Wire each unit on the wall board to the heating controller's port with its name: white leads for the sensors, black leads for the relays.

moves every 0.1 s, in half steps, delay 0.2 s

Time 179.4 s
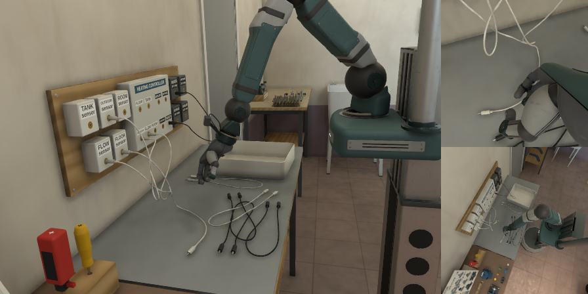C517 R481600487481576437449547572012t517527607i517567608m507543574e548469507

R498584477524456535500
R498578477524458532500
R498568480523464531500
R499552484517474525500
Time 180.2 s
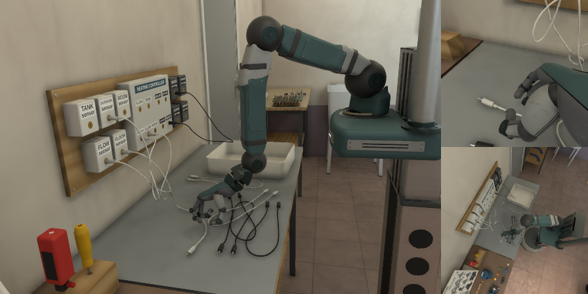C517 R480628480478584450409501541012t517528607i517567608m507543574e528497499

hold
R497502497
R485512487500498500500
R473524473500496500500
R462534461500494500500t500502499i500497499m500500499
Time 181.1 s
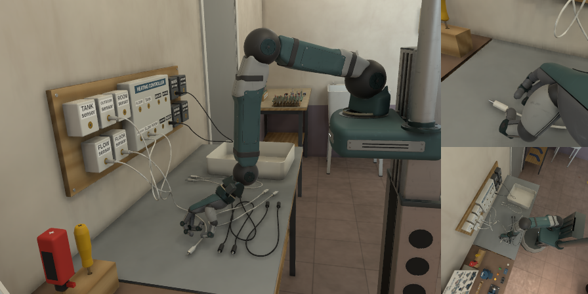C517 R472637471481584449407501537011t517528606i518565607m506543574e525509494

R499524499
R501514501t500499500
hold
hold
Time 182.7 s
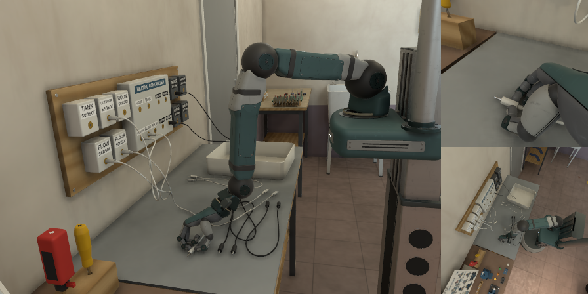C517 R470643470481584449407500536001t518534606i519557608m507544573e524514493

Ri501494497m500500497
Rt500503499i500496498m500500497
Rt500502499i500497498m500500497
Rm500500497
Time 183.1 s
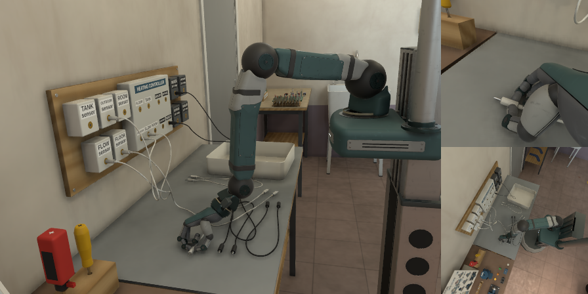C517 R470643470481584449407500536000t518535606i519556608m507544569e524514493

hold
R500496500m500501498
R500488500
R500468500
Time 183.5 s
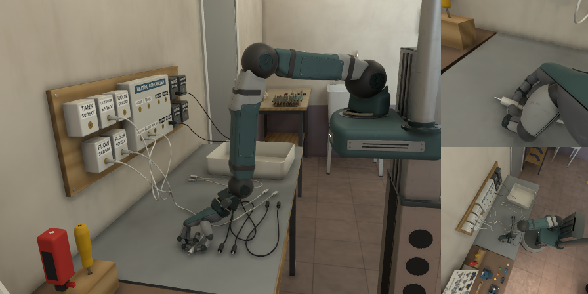C517 R470643470481584449407500536001t518534606i519556608m507544566e524514493

R500446500497502500500
R501420501490510495500
R500402506483518491500
R496394520474530486500
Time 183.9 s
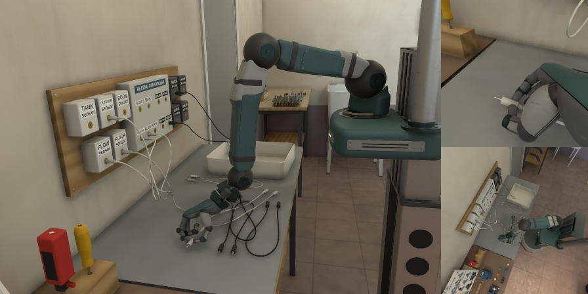C517 R470634470480583448407501537001t518534606i519556608m507545565e525508494

R493394536468540483500t500503499i501496498
R487404560470544484500t500504498i501495497m500500499
R482414578474546489500t500505498i501494497m500500498
R479424590476544489500
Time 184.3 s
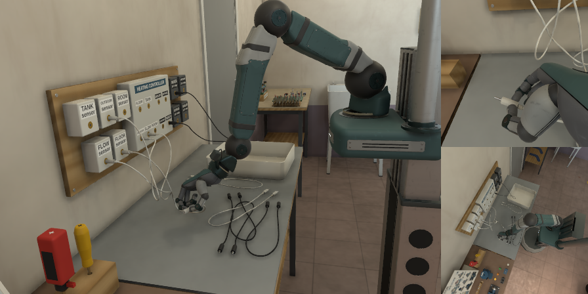C517 R469611475474574438420520557001t518534606i519556608m507545565e534488498

R476428595478544490500t501506497i501493496
R476428598479544492500
R477428597480542493500t501507497i501492496
R477428597479542495500
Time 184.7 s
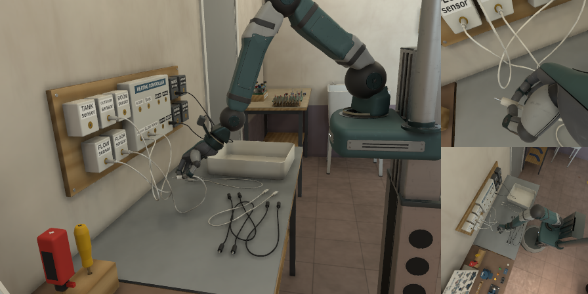C517 R463594494458565437445537575001t517535606i519556608m507545563e542474508

R476428598479542495500
R476428598479542495500
R477428597480542496500
R477428597479542498500
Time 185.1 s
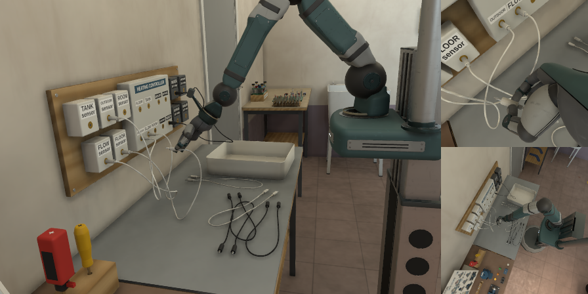C517 R458578515441558443472551581001t517535606i519556608m507545563e551466517

R476428595479542498500
R469434591482538498500
R461446582485532498500
R446470563492520500500
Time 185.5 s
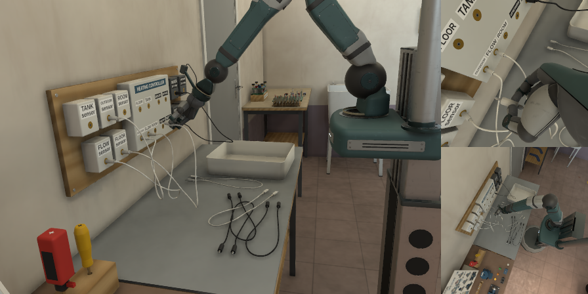C517 R452562535426551456498564577000t517535606i519556608m507545563e558461522

R434490541497508500500
R442500526
R458500516
R478498509
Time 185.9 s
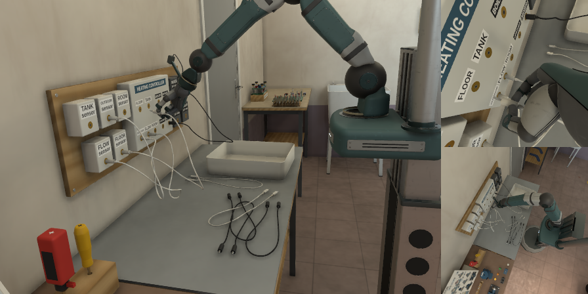C517 R439557547422549462508569572000t517535606i519556608m507545563e554464526

Rt501505498i501495497
Rt501503499i501496498
Rm500500501
hold
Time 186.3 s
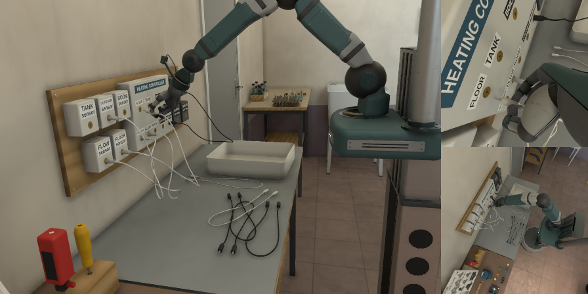C517 R435557548422549462508568573001t517535606i519556608m507545563e550468527

Rm500500502
hold
R500500500499502501500
R493498501492510500500
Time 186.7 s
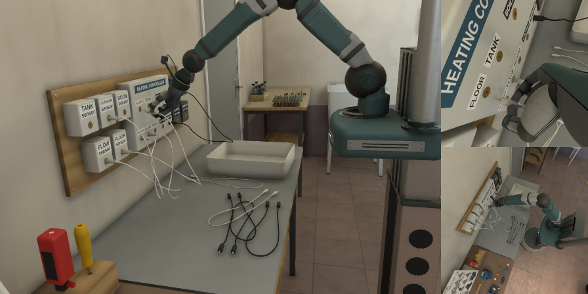C517 R435557548422549462508568573001t518534606i519556608m507545565e550468527

R486496502486516497500
R484498503490512498500
R488498505
R491496505
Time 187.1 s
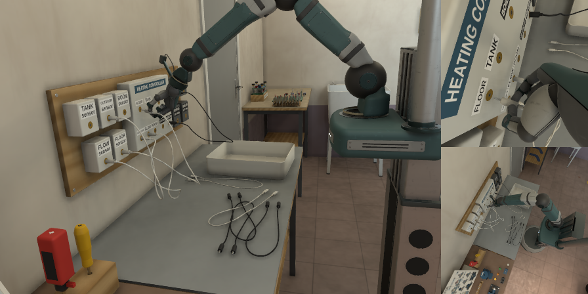C517 R433556549419548466514573567001t518534606i519556608m507545565e549469527

R491496505
R493494504499502496500
R498492504498502491500
R500490506498502491500
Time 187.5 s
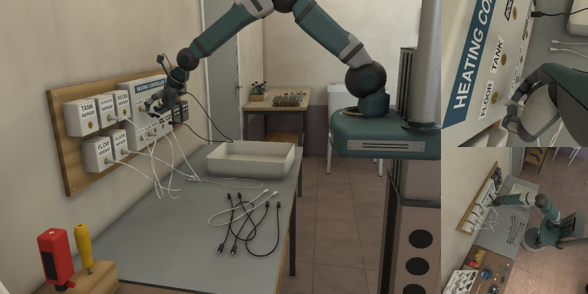C517 R431556550419548466515573567001t518534606i519556608m507545565e548470528

R498492504496502493500t501504498i501495497m500500499
R497496503500498492500t501505498i501494497
R497498503502492490500m500500498
R499500501502494493500t501506497i501493496
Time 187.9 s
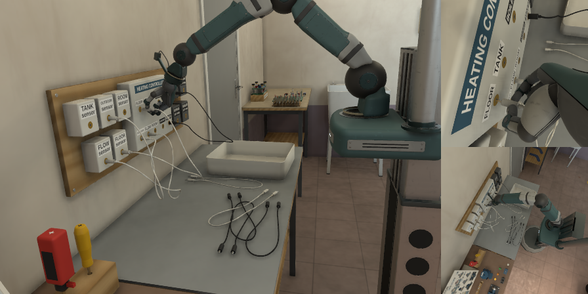C517 R432554550422552466521573565001t518534606i519556608m507545565e547471528

Rt501507497i501492495
hold
hold
R497500500t502514493i503486491m500500501
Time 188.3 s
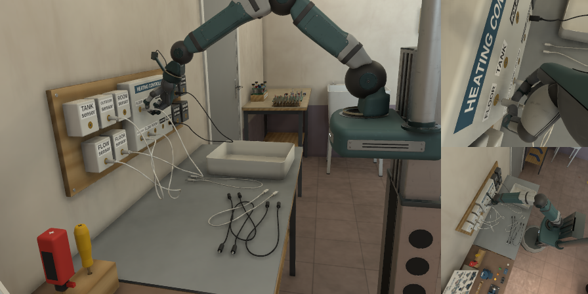C517 R432554550425555464521572566001t517535606i518556608m507545563e546472529

R496498501t504522486i505479484
R491498502t504526482i506476480
R486498502i506475479
R481498503t504526482m500500499
R481498503
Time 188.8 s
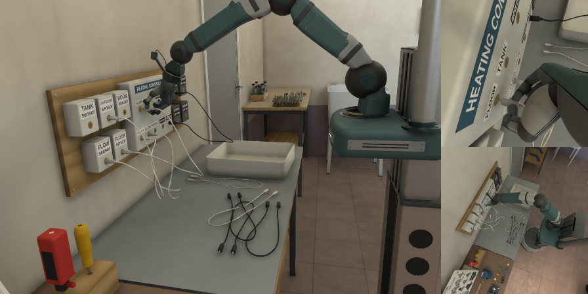C517 R431554550425555464521572566000t518535606i518556608m507545564e545472529

R480498505
R476498506
R476498506
R476498506
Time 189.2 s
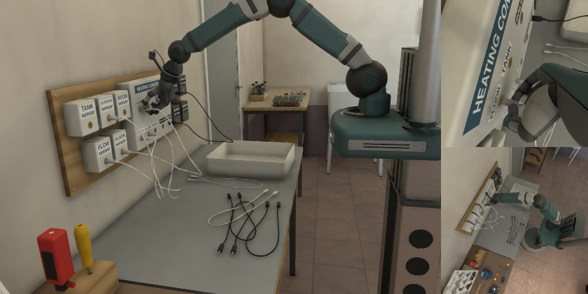C517 R429554551425556464522572566000t517536606i518557609m507545563e544474529

hold
hold
hold
R487500501
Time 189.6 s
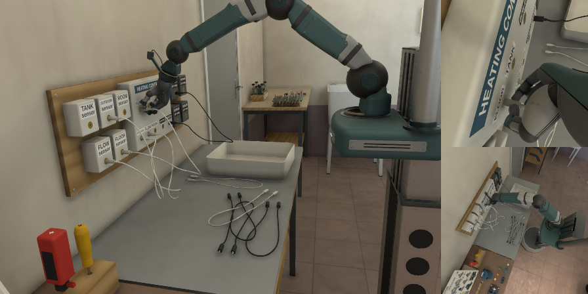C517 R428554551425556464522572566000t515536605i518557609m507545563e543475529

R496500498t505520488i505479485
R497498497t502507497i502492496
R500496500t500499500i500501500
R515484505500500500500t500497500i500503499
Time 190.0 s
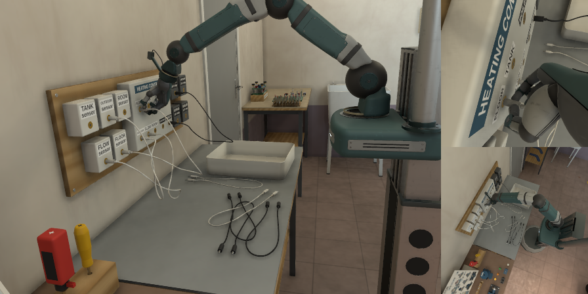C517 R428554551425555464522572566000t515536605i518557609m507545563e544474529

R536472510500502500500t500495500i499505499
R566466502500502500500t500491501i498509498m500499505
R591468487501500499500t501494501i499507499m500499506
R602478472506490497500m500501507
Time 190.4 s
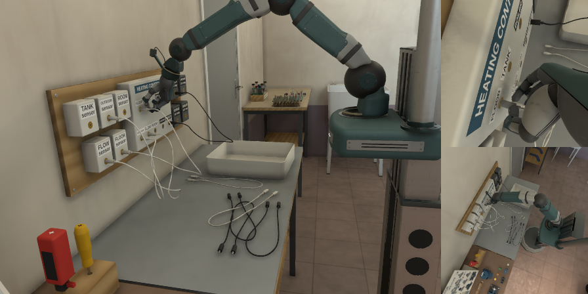C517 R432551552425555465522572566003t515534605i518560609m507545563e548470529

R599490464512476495500t502499500m500500506
R580510463519462491500m499500505
R555528466525450488500i500499500
R537538469527444489500m500500502
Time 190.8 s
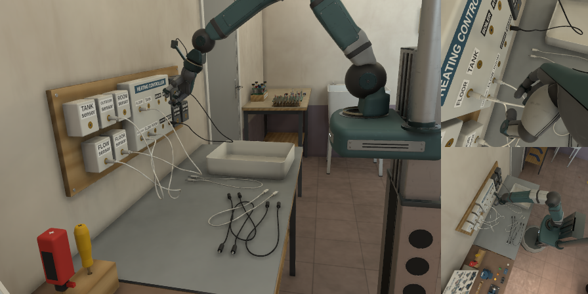C517 R453546547428558462517568571012t516528606i517567608m507544570e564458525

R527540470527442489500
R527538470526442490500m500500501
R526538469526444490500
R526538469524444491500
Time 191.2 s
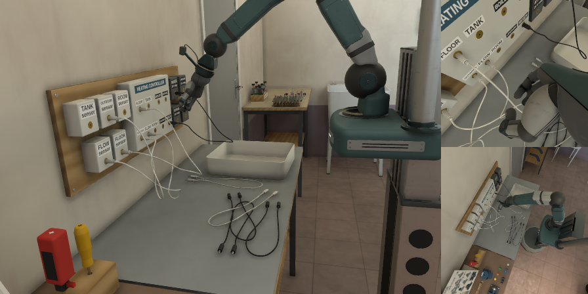C517 R463553540451571450491553584012t517528606i517566608m506544574e568456523

R526540469524442491500
R524538470524442491500
R526538469524442491500
R524538467523442493500
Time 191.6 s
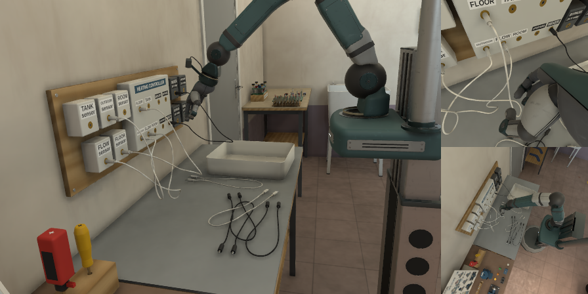C517 R470562533478584450457538582012t517528606i517566608m506543574e567456523

R524536467523442493500
R524536467523442493500
R526538466523442493500
R526538466522442494500
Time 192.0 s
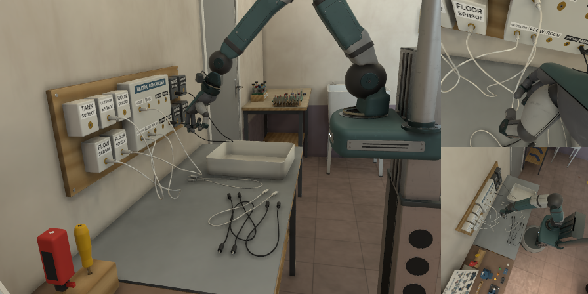C517 R477572527506593464424528559012t517528606i517566608m506543574e564458521

R526536466522440494500
R526536466522440494500
R527536464520442495500
R529536466520442495500
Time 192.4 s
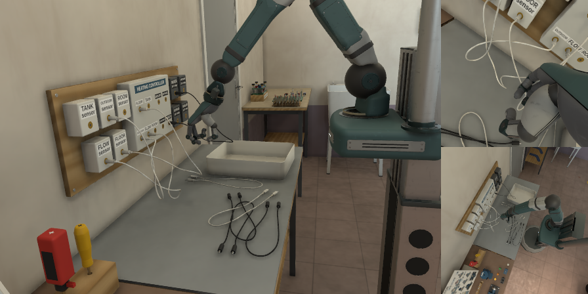C517 R483580521522597486406525524012t517528606i517566608m506543574e561459518

R529536466520440495500
R527536467519440497500
R529538466519440497500
R530538467519440497500
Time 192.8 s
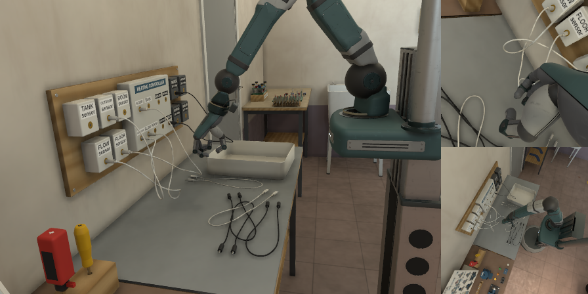C517 R489587515526596509404527490012t517528606i517566608m506543574e558461516

R530536467517440498500
R531536469517440498500
R531536469517440498500
R531536469517440498500
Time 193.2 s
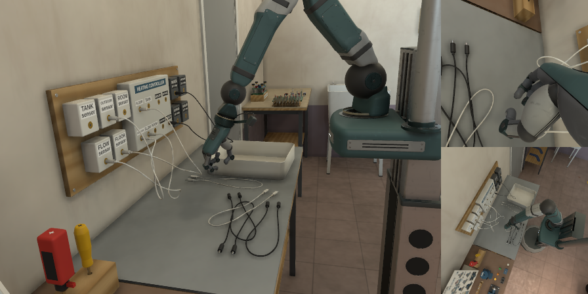C517 R495595510518593533418533453012t518528606i517566608m506543574e555463512

R531536469517440501500
R533536470517442501500
R532534473516444499500
R528530477514450501500
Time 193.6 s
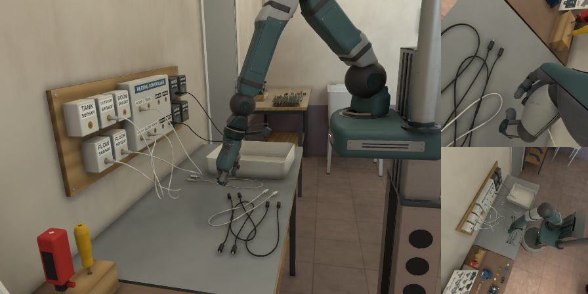C517 R501603504500587549446541427012t518528606i517566608m506543574e552465507

R522524480511458501500
R518520484508466500500
R515518487508472500500
R510510491504484499500
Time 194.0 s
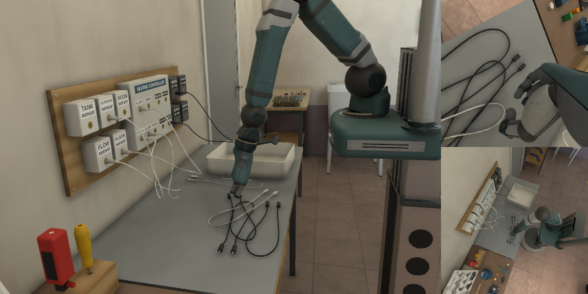C517 R506609499479581554476550417012t518528606i517566608m506543574e550468502

R504502496501494499500
hold
hold
R504516478493508507500
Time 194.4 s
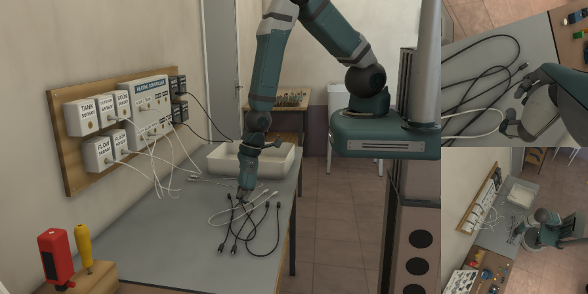C517 R508612498472579554488553416012t518528606i517566608m506543574e549470500

R509534454485516513500i500501500
R513548434479522516500
R515554421472526517500t500499500
R518558413467528517500
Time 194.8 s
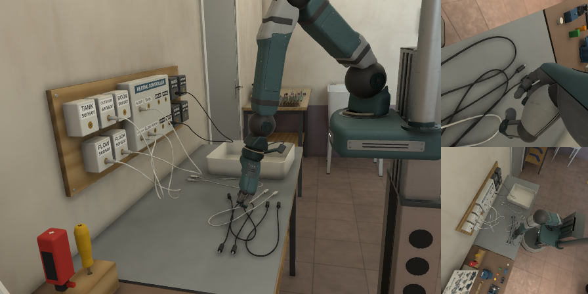C517 R509616491471581551478546414012t518528606i517566608m506543574e545475495

R520560412462528515500
R520560412460526512500
R518558416460522509500
R514552436467516508500
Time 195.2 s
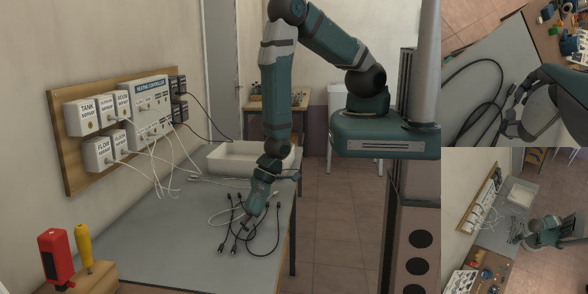C517 R512628476471588538459524412013t517527606i517567608m506544574e540485485

R511548455477512505500
R507540475487506501500
R502530490t500505500i500495500
R500516497
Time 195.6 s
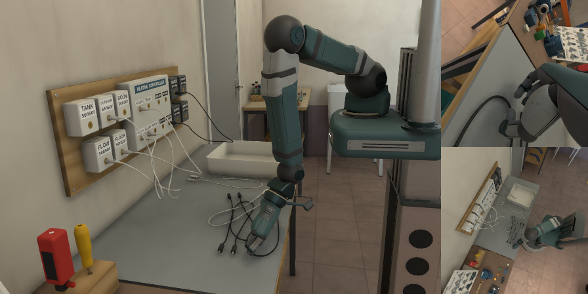C517 R514639461470593521446501416013t517527606i517567608m506544574e537501474

R503506500
Ri500496501
Ri500496501
Rt500501501i500496501
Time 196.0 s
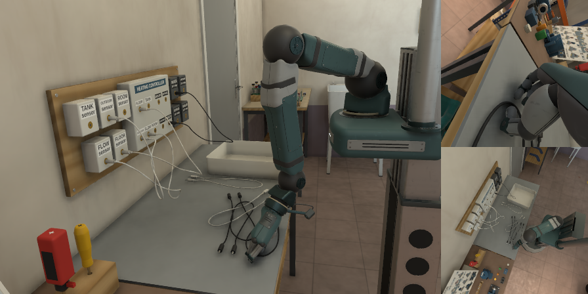C517 R514643460470593519445499416007t517531606i518563607m506543574e536505472

Rt500502501i500496501
Rt500503501i500496501
Rt500503500i500496501
Rt501503500i500501501
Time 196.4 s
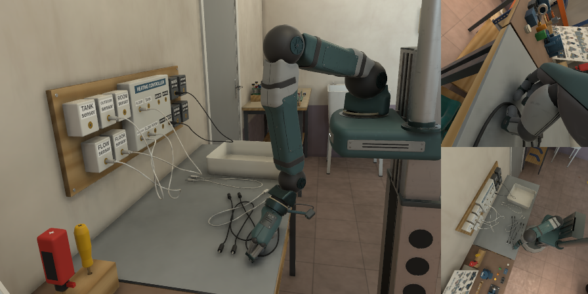C517 R514643460470594519446499416004t517533606i518560607m506543574e536505472

hold
Rt501502500
Rt501498500i500499500
Rt501501499i501496499m500500498
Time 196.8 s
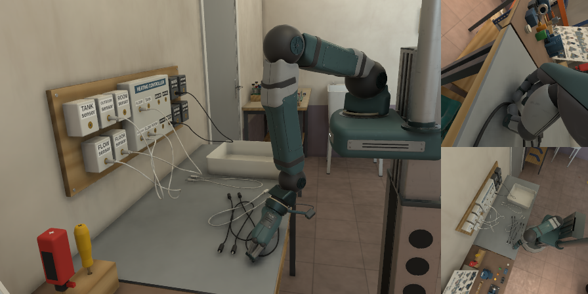C517 R514643460470594519446499416000t517536606i518559607m506543574e536505472

Rt501503498i501494498m500500497
Rt501505498i501494498m500500497
Ri501495499m500500497
Rt500504498m500500497
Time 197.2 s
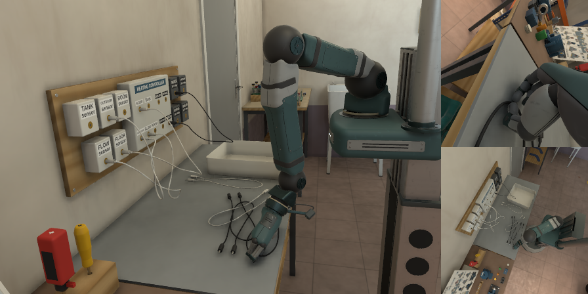C517 R514643460470594519446499416000t518538605i519555605m506544572e536505472

Rm500500497
Ri500496499m500500497
Rt500504498i500495499m500500497
R501500504m500500497
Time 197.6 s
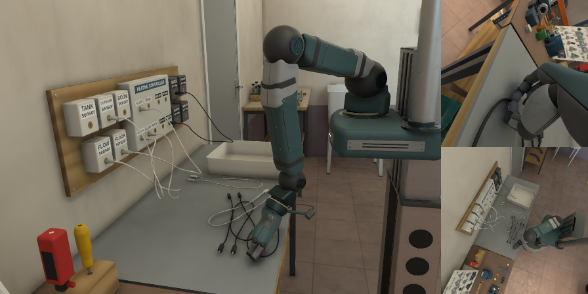C517 R514643460470594519446499416000t518540604i520554605m506544568e536505472

R500478508m500500497
R497448514501504499500t500505498
R493420528496516493500t500504498i500497499m500501498
R488404543491528490500t500502499i500499500
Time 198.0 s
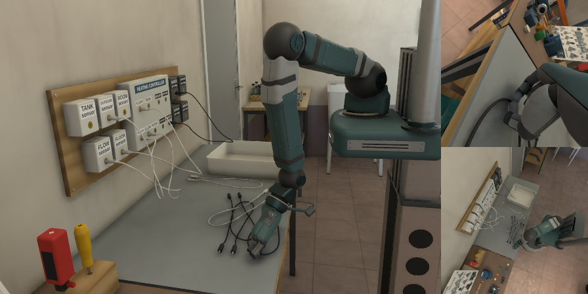C517 R514640461470593519445500416000t518539605i519553606m506544565e536503472

R483398553489534488500t500503499i500498500
R482396557489536488500i500497499
R483396559488536490500t500505498i501496498
R482396560488538490500t500506497i501495498
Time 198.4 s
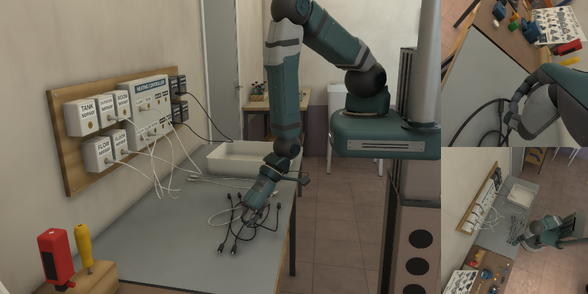C517 R512616471483597517427499432000t518539606i519553607m506545563e546477487

R481398563486540491500
R481402566486542491500t501507496i501494497
R480408570485542492500
R478410574486544494500
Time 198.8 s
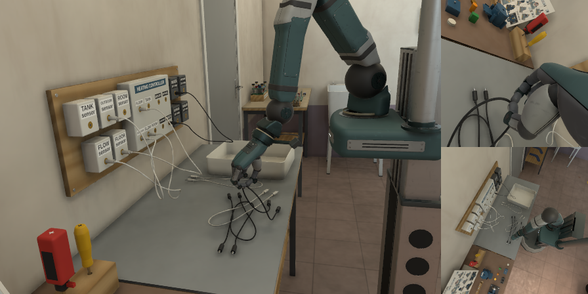C517 R509597482493599511412499453000t518539606i519553607m506545563e559462499

R478414577485546495500
R478416580483548496500
R478420580485546498500
R479420578485544498500
